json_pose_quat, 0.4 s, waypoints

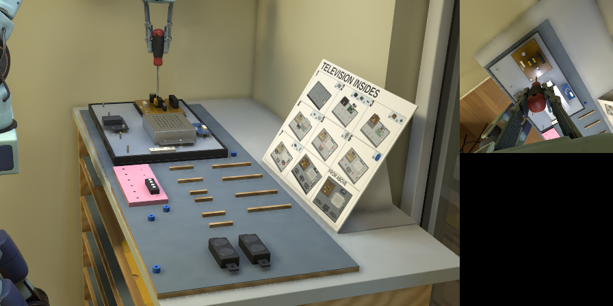R 503 332 243, 0 -1 -100, 94 -33 0, 30. Base. Camera 57 -1533 644, 32 88 -35, 95 -32 4
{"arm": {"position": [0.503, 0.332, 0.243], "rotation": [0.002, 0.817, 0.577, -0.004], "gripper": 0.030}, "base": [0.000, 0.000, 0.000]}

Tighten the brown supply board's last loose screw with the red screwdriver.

{"arm": {"position": [0.484, 0.328, 0.239], "rotation": [0.001, 0.469, 0.883, -0.004], "gripper": 0.016}}
